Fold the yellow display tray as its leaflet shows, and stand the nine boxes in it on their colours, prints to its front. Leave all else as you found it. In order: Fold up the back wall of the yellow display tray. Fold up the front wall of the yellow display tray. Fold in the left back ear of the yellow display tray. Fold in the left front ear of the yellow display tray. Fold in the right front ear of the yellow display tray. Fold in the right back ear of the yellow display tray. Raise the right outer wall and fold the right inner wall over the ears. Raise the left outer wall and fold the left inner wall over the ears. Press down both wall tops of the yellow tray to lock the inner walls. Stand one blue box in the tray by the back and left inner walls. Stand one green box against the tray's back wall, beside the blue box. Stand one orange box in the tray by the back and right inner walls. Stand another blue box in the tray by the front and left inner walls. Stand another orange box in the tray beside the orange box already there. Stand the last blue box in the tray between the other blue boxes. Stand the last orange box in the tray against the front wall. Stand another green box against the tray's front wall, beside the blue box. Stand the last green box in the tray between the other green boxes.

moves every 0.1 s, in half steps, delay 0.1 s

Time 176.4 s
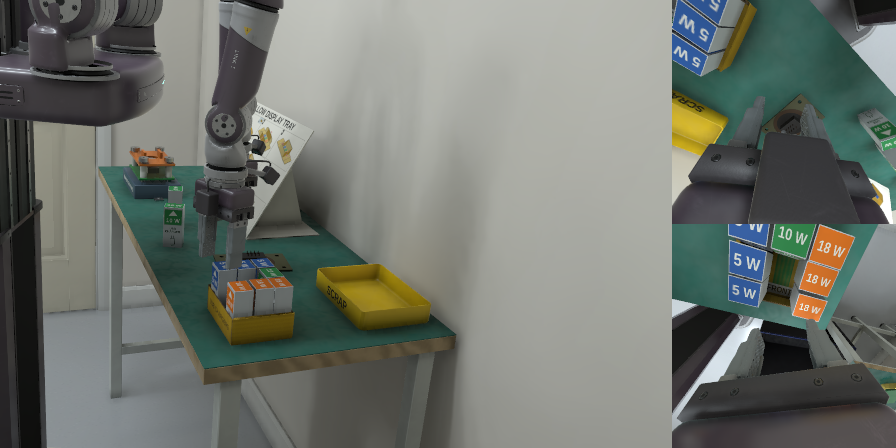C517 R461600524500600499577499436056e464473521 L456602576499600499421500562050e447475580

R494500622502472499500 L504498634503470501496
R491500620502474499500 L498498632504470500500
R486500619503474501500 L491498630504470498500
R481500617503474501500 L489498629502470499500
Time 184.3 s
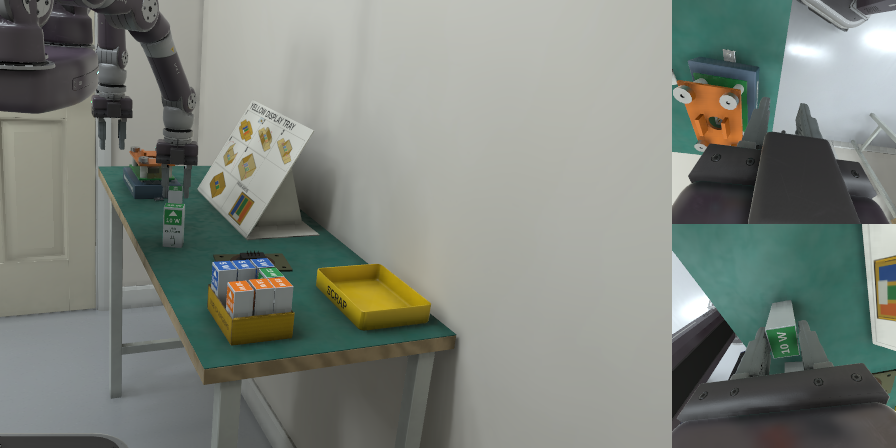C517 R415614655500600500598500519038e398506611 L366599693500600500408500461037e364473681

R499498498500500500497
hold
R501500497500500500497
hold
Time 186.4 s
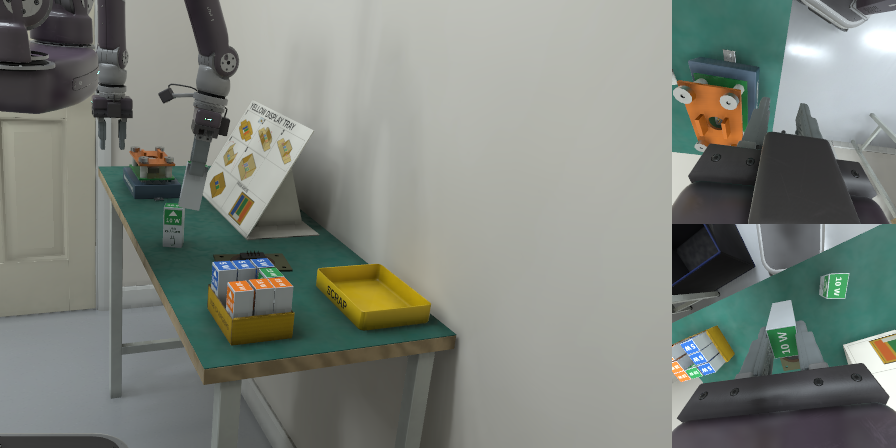C517 R436584600487599489478508597032e420467581 L366599693500600500408500461037e364473681

R542498386517418510500
R544498385517416510500
R545498387518416507500
R545498387520418506500
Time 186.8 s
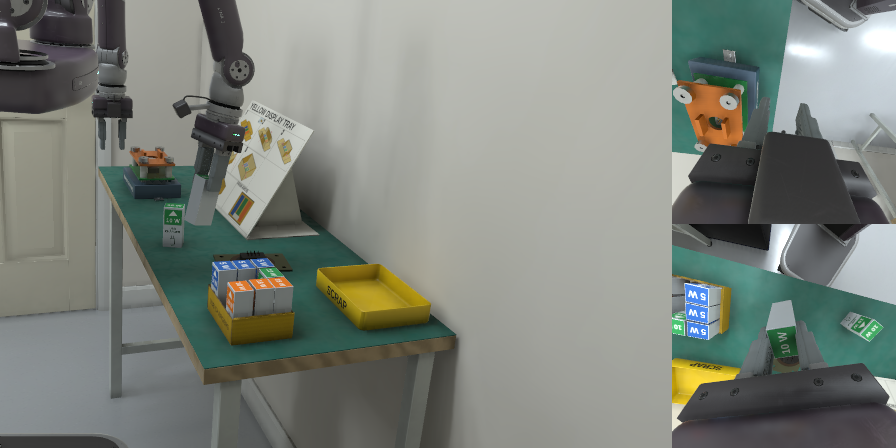C517 R447584572484598494421491561032e429465564 L366599693500600500408500461037e364473681

R544498385519418505500
R546498384520418500500
R548498385518416492500
R548500390514422481500
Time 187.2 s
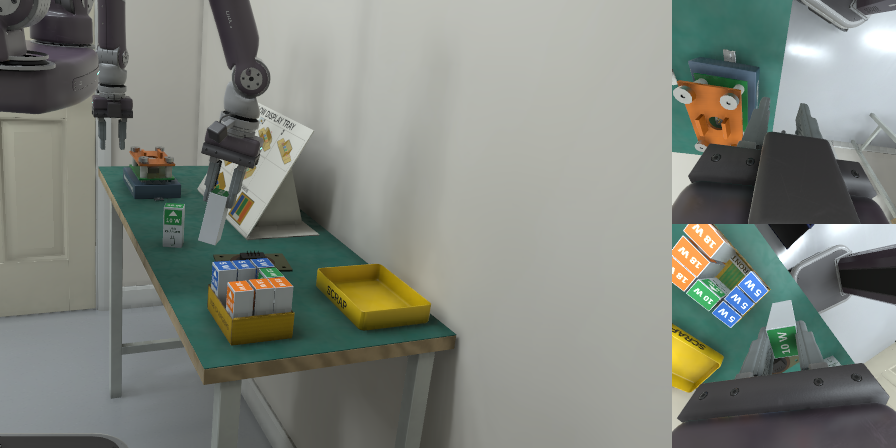C517 R456584548483599499401483502032e435466545 L366599693500600500408500461037e364473682

R539506413505446476500
R525510443500472476500
R513506470
R504500489498498494500
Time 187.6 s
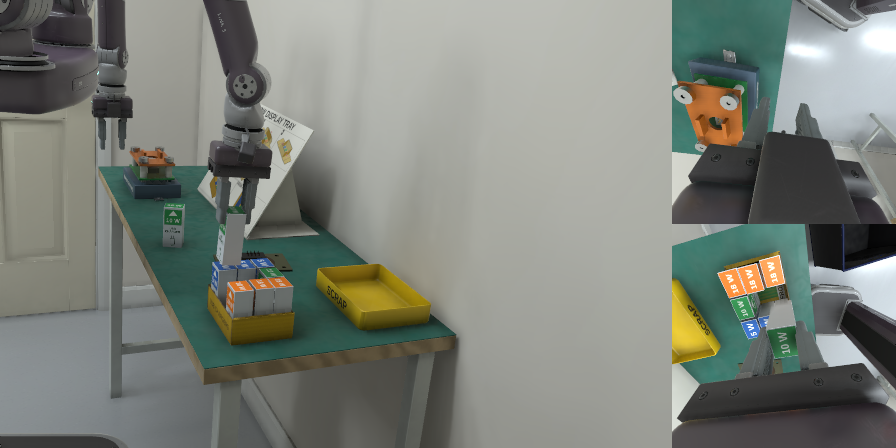C517 R465586530498600501408498461032e435467532 L366599693500600500408500461037e364473682

hold
hold
hold
hold
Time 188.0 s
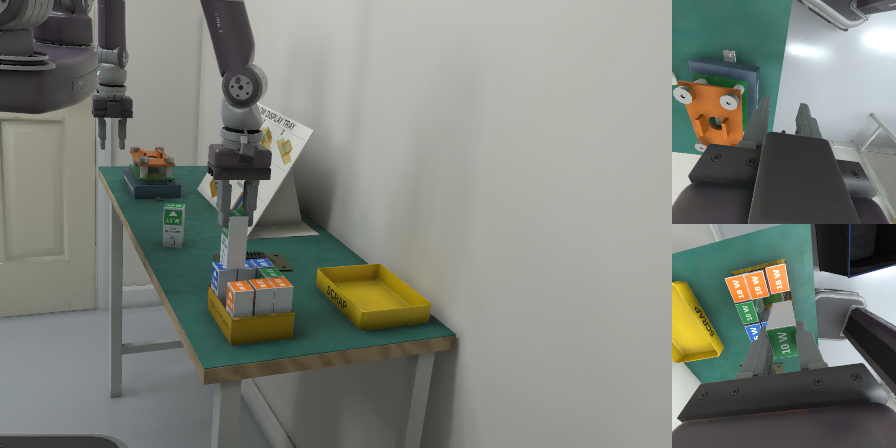C517 R465586529500600500408500461032e434467532 L366599693500600500408500461037e364473682

L497498499
R497500499 L496498500
hold
hold
hold
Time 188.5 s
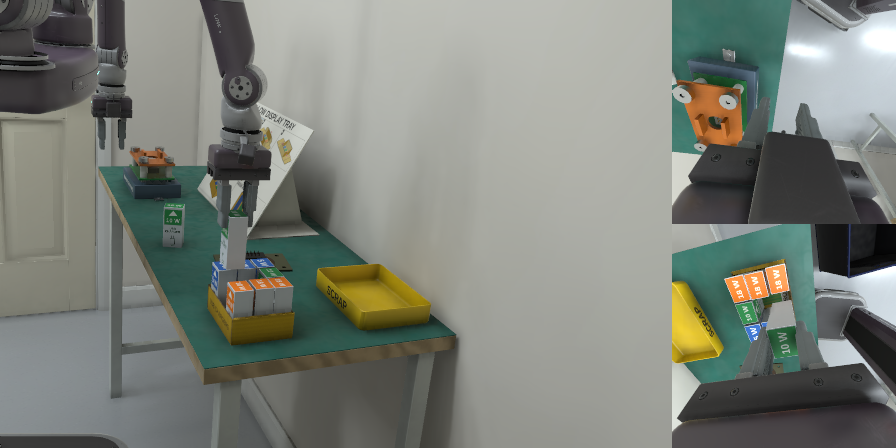C517 R465586529500600499408500461032e434467532 L365599693500600500408500461037e363473682

R506504493503498501500
R510512489504496500500
R509522490
R502532495
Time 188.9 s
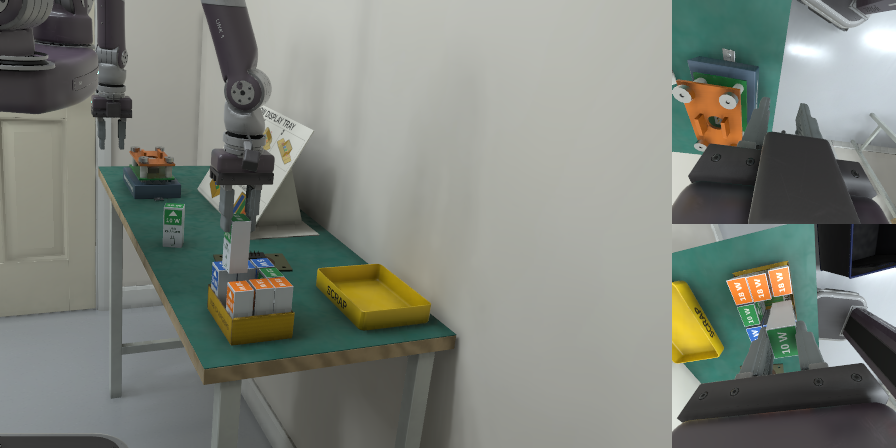C517 R467588527500600501409500459032e435469530 L365599693500600500408500461037e363473682

R499546498
R496562500
R496568500
R497566499
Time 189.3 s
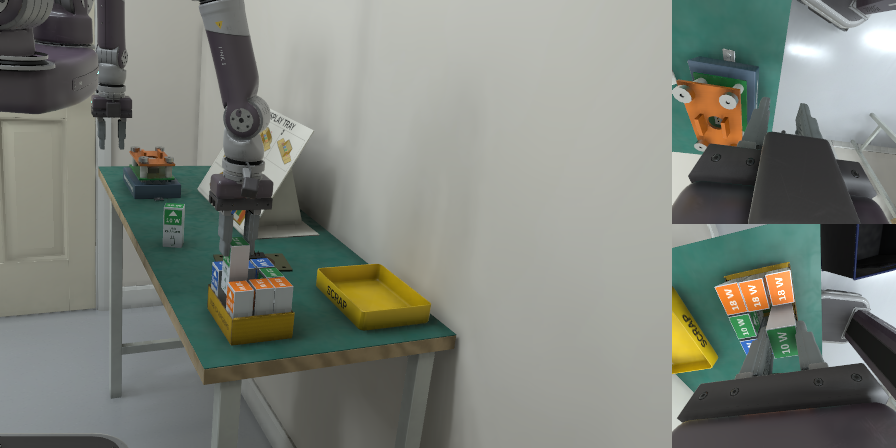C517 R467600527499600501409500459032e439478530 L365599693500600500408500461037e363473682

R495560498
R492552497
R494534496
R497516497
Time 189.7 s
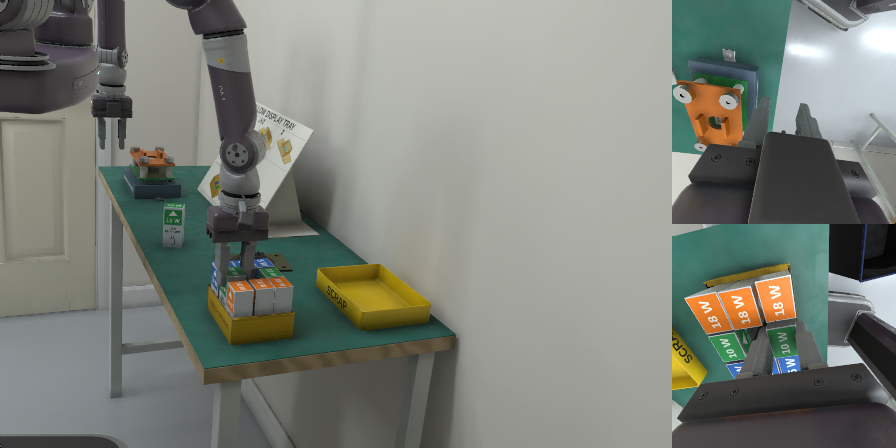C517 R466613527499600501409500459032e442490529 L365599693500600500408500461037e363473682

hold
R498502501
hold
hold
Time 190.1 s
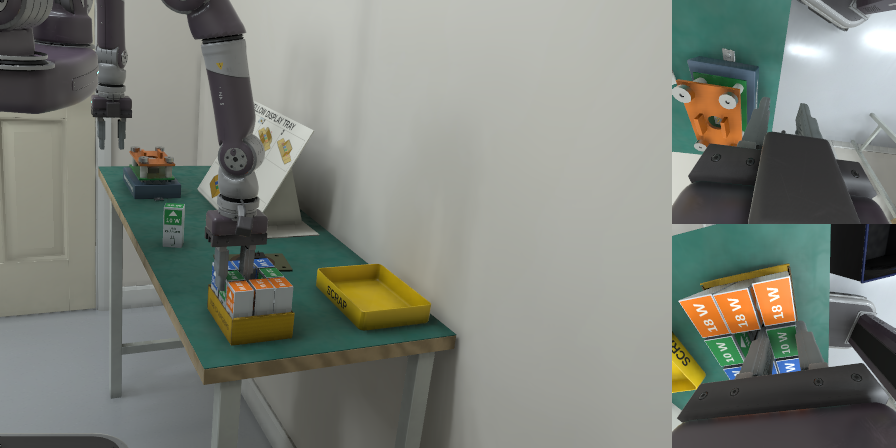C517 R466614527500600501409500459032e442492529 L365599693500600500408500461037e363473682

R497502499503500501515
hold
R497500499500500500500
hold
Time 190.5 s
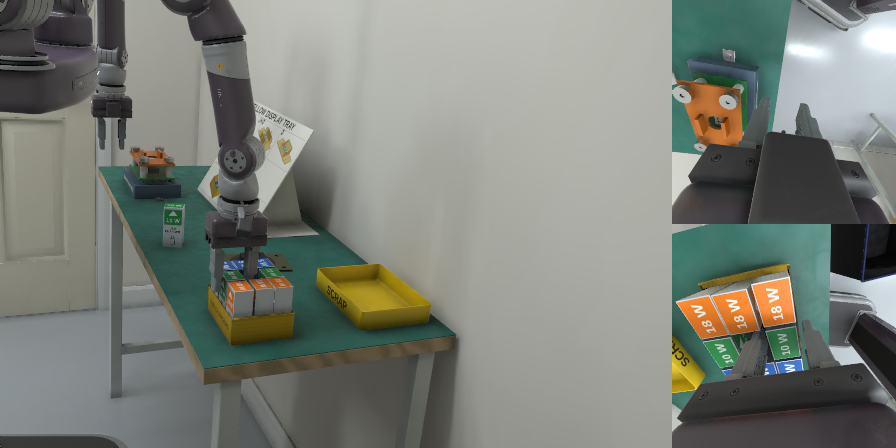C517 R466615527499600502409500459047e442492529 L365599693500600500408500461037e363473682

hold
hold
R499494498
R499466498
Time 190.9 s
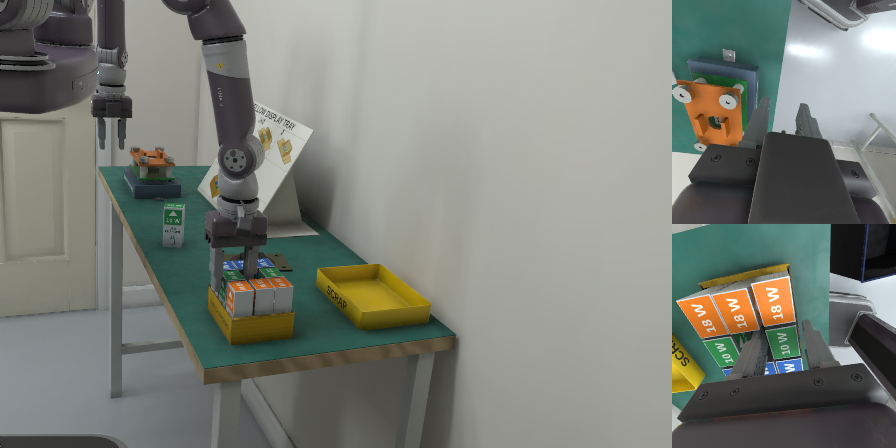C517 R466614527500600501409500459047e442492529 L365599693500600500408500461037e363473682

R496438506500500500503
R477442543500504500500
R456460580500510500500 L497500499
R447478604500514500500
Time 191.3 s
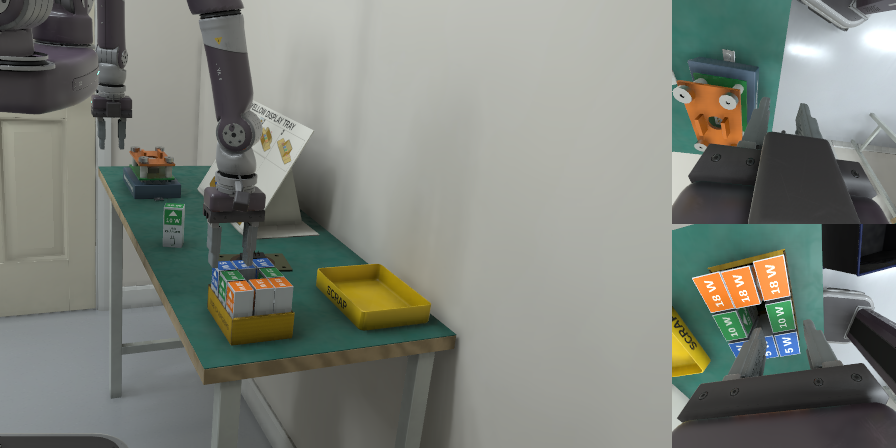C517 R464605530500600501408500460050e440482532 L365599693500600500408500461037e363473682

R442492612500514500504
R440498613501514502500
R440496613501514502500
R440496613500514500500
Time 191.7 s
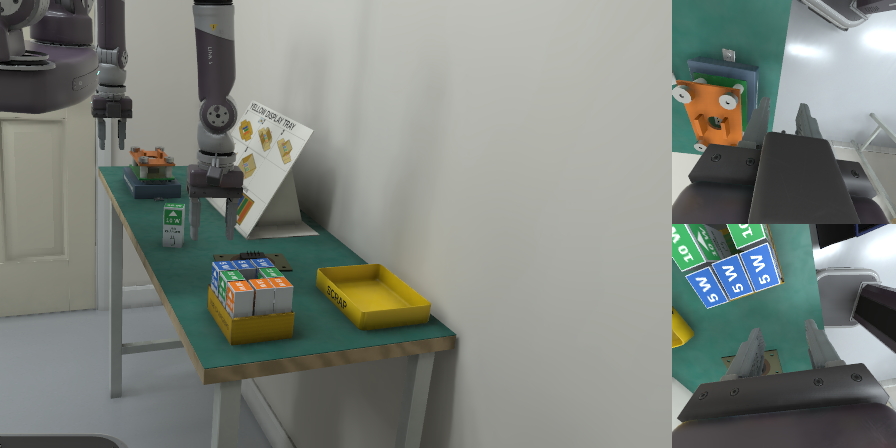C517 R451602557500600501404500471054e437477550 L365599693500600500408500461037e363473682

R441496615500516500504
R443498614500516500500
R445496615500514500500
R445496615500514500500
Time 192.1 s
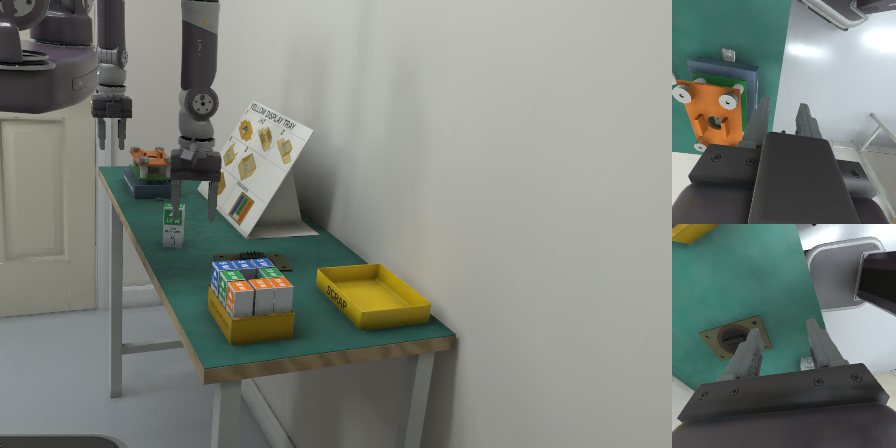C517 R438602582501600500402501482058e430476573 L365599693500600500408500461037e363473682

R444494618500514500504
R444494618500514500500
R447496614500514500500
R454498594500512500500
